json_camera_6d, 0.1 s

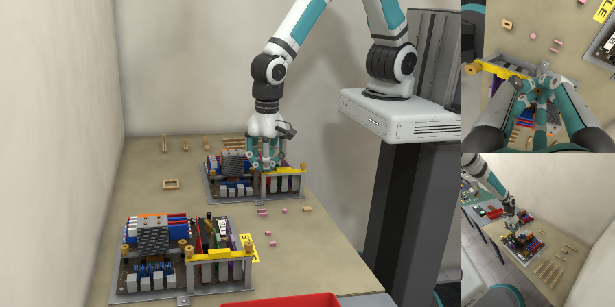R 88 32 1062, -1 93 37, -92 -16 36, 10, tips 0 -13 146, 9 -10 144, 12 5 145, 0 13 145, -13 4 146. Base. Camera 1332, 1 -93 -38
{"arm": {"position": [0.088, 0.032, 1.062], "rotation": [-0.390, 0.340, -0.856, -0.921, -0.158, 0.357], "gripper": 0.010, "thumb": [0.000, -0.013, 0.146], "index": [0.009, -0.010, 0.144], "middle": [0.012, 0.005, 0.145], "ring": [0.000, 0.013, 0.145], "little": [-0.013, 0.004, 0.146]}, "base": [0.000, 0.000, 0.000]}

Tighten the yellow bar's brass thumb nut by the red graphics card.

{"arm": {"position": [0.087, 0.031, 1.061], "rotation": [-0.754, 0.237, -0.612, -0.656, -0.293, 0.695], "gripper": 0.000, "thumb": [0.000, 0.001, 0.138], "index": [-0.002, 0.010, 0.134], "middle": [-0.011, -0.001, 0.133], "ring": [-0.003, -0.013, 0.132], "little": [0.013, -0.011, 0.132]}, "base": [0.000, 0.000, 0.000]}
